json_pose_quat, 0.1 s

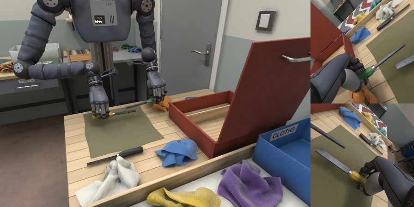R 374 -92 847, 0 0 -100, 100 1 0, 18, tips 16 29 124, 21 62 126, 5 62 125, -12 61 122, -28 58 109. L 392 149 888, 0 0 -100, -100 -1 0, 17, tips 16 -31 123, 20 -63 125, 4 -62 125, -12 -61 121, -28 -60 109. Base. Camera 1165 -195 1304, -81 37 -46, 41 91 1
{"right": {"position": [0.374, -0.092, 0.847], "rotation": [0.001, 0.704, 0.711, 0.001], "gripper": 0.018, "thumb": [0.016, 0.029, 0.124], "index": [0.021, 0.062, 0.126], "middle": [0.005, 0.062, 0.125], "ring": [-0.012, 0.061, 0.122], "little": [-0.028, 0.058, 0.109]}, "left": {"position": [0.392, 0.149, 0.888], "rotation": [0.001, 0.710, -0.704, 0.000], "gripper": 0.017, "thumb": [0.016, -0.031, 0.123], "index": [0.020, -0.063, 0.125], "middle": [0.004, -0.062, 0.125], "ring": [-0.012, -0.061, 0.121], "little": [-0.028, -0.060, 0.109]}, "base": [0.000, 0.000, 0.000]}

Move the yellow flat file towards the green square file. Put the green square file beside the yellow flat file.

{"right": {"position": [0.374, -0.093, 0.841], "rotation": [0.001, 0.699, 0.715, 0.001], "gripper": 0.003, "thumb": [0.016, 0.051, 0.116], "index": [0.020, 0.048, 0.121], "middle": [0.004, 0.056, 0.123], "ring": [-0.012, 0.057, 0.121]}, "left": {"rotation": [0.001, 0.709, -0.705, 0.000], "gripper": 0.002, "thumb": [0.015, -0.060, 0.111], "index": [0.021, -0.045, 0.118], "middle": [0.005, -0.052, 0.121], "ring": [-0.012, -0.058, 0.120], "little": [-0.027, -0.061, 0.109]}}
